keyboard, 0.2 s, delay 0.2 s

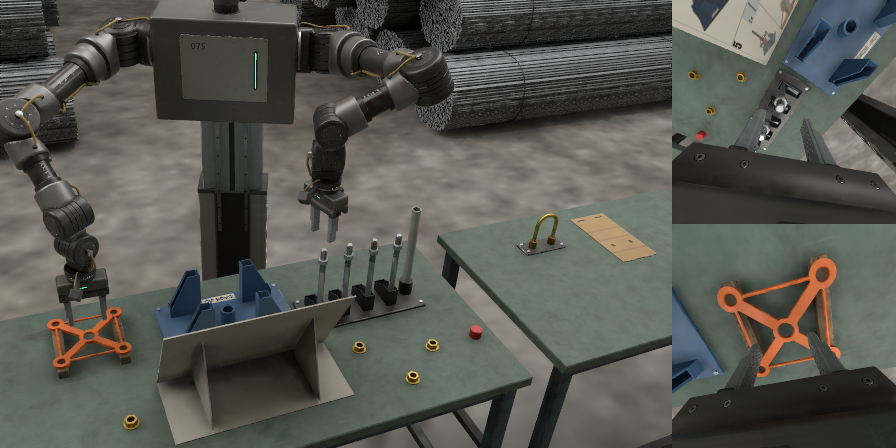R -521 1141 1317, 0 100 0, -92 0 -38, 64. L 31 945 1448, 0 100 0, -67 0 75, 50. Base. Camera 1230, 4 54 84, 100 -7 0

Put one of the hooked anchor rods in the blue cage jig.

L> f26 e1
